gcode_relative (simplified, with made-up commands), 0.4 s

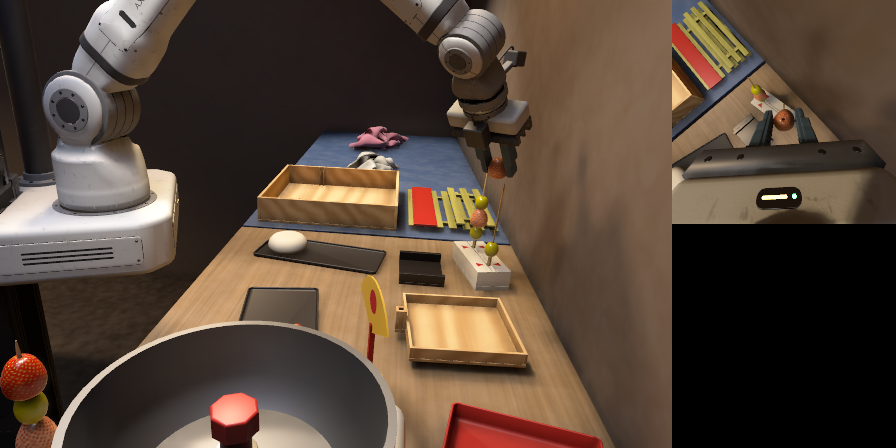R 689 -201 221, 49 28 -83, 51 -86 1, 31. Camera 222 -904 411, 25 90 -35, 97 -26 3

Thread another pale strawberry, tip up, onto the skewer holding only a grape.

G91 G1 X22.2 Y13.3 Z-16.5 A0.6 B1.7 C0.0 S29.7
